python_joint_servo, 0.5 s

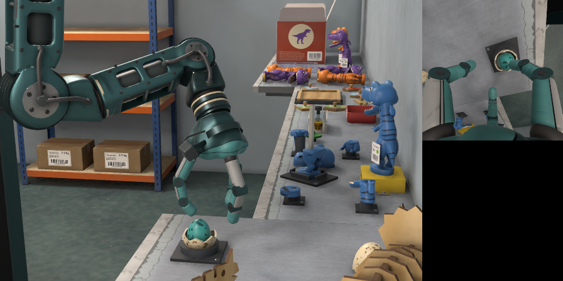R joints -38 -13 117 -40 -98 -101, 299 85 88, 1 2 -100, -66 75 1, 70, tips 0 -44 153, 37 22 153, -38 22 152. Torso joints 795. Base. Camera 462 -888 457, -17 95 -25, 98 17 -1
arm.servo_j([-0.666, -0.233, 2.047, -0.696, -1.710, -1.758])
arm.gripper.move(0.070)
arm.move_thumb(0.000, -0.044, 0.153)
arm.move_index(0.037, 0.022, 0.153)
arm.move_middle(-0.038, 0.022, 0.152)
torso.move(0.795)
base.move(0.000, 0.000, 0.000)

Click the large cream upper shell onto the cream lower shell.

arm.servo_j([-0.398, 0.056, 1.780, -0.653, -1.570, -1.971])
arm.gripper.move(0.074)
arm.move_thumb(0.000, -0.045, 0.153)
arm.move_index(0.039, 0.023, 0.153)
arm.move_middle(-0.039, 0.023, 0.152)
